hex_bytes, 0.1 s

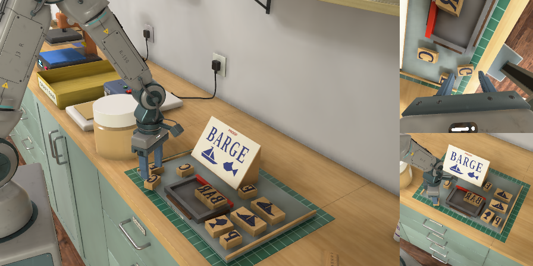R -123 610 932, -1 100 0, -45 0 -89, 57. Base. Camera 1561, 1 47 88, 100 -2 0

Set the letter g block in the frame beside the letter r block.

7FF7FF8418008008007BF800800800
